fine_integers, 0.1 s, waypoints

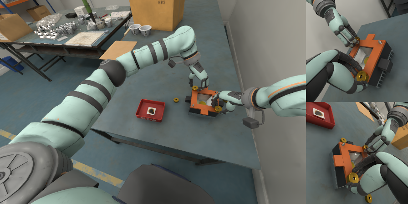R 488 -99 87, -1 -1 -100, 69 72 -2, 24, tips 12 22 104, 18 58 105, 3 58 105. L 575 3 89, 0 0 -100, 35 94 0, 24, tips 12 -21 104, 19 -58 105, 3 -58 105. Base. Camera 216 32 464, 49 29 -83, 36 -92 -11
48794,-9941,8744,-11648,-29076,225,2380,1247,2166,10417,1810,5821,10548,288,5791,10514,57499,337,8947,-5542,-30881,-59,2416,1219,-2106,10434,1855,-5801,10516,311,-5762,10452,0,0,0

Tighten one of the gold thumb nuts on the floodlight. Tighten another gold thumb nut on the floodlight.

48920,-10004,8954,-2432,-31306,43,3598,1246,1566,10417,1810,6421,10548,288,6391,10514,57462,351,9057,3835,-31171,29,3593,1219,-1506,10434,1855,-6401,10516,311,-6362,10452,73,69,-1
